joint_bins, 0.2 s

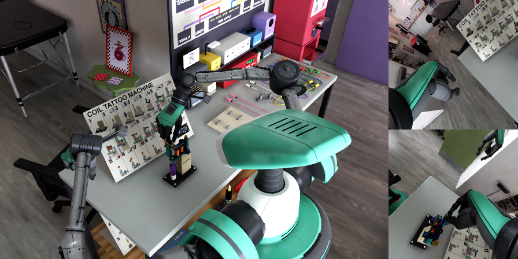R joints -52 137 64 95 144 -61 -54, 465 -72 1111, -2 4 -100, -2 100 4, 2, tips 13 34 124, 17 58 125, 7 45 72, -10 41 65, -21 40 57. L joints 114 70 -77 112 88 -85 33, 471 258 1200, 0 0 -100, -98 17 0, 10, tips 15 -29 124, 15 -64 126, 7 -44 74, -10 -40 66, -21 -39 59. Torso joints 278. Base. Camera -223 566 1950, 51 -56 -65, -74 -67 0

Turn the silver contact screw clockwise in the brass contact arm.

128 128 128 128 128 128 128 0 127 120 129 126 135 130 128 128 128 128 128 128 128 128 128 128 128 128 128 128 128 128 24 128 128 128 128 128 128 128 128 128 128 128 128 128 128 128 128 128 128 128
